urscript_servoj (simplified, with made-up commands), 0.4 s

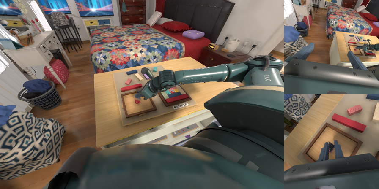R joints 77 75 -93 131 -127 43 36, 438 -210 869, 56 36 -74, 54 -84 0, 18. L joints 32 77 63 142 -59 105 42, 223 295 1209, 85 -29 -45, -33 -94 -1, 110. Torso joints 329. Base. Head -30 46. Camera 99 -40 1258, 60 -35 -72, -50 -87 0
right: servoj([1.3385, 1.3085, -1.6304, 2.2873, -2.2173, 0.7572, 0.6343])
right: rq_move(213)
left: servoj([0.5548, 1.3405, 1.0914, 2.4858, -1.0370, 1.8325, 0.7392])
left: rq_move(0)
set_torso([0.329])
set_base([0.000, 0.000, 0.0000])
set_head([-0.5213, 0.8003])

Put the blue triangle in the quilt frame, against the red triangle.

right: servoj([1.3324, 1.3067, -1.6308, 2.2840, -2.2251, 0.7542, 0.6379])
right: rq_move(220)
set_head([-0.5198, 0.7996])
